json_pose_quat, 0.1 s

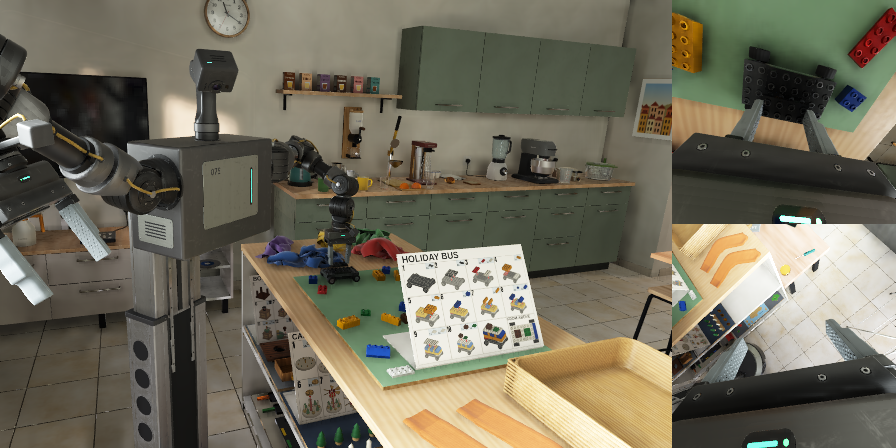R 456 -672 490, 49 27 -83, 40 -91 -6, 110. L 147 595 78, 0 0 -100, -64 -77 0, 56. Base. Camera 975 -1013 702, -45 85 -26, 88 48 5
{"right": {"position": [0.456, -0.672, 0.490], "rotation": [0.087, -0.938, -0.190, -0.277], "gripper": 0.110}, "left": {"position": [0.147, 0.595, 0.078], "rotation": [0.000, -0.940, 0.341, 0.000], "gripper": 0.056}, "base": [0.000, 0.000, 0.000]}

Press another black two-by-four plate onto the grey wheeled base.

{"left": {"position": [0.147, 0.595, 0.075], "gripper": 0.047}}
